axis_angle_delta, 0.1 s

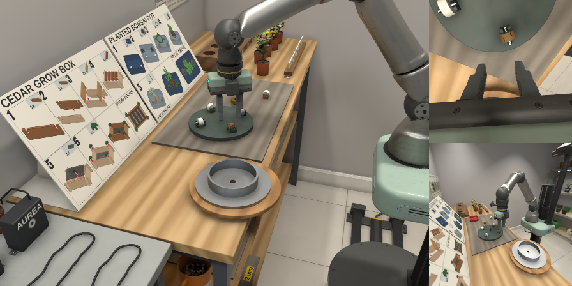R 551 185 100, 0 0 -100, -87 -50 0, 40. Base. Camera 257 1136 636, 28 -80 -53, -95 -33 -2

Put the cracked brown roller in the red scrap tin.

position: 1.8 -2.6 0.1; rotation: -0.64 -0.77 0.01 0.2
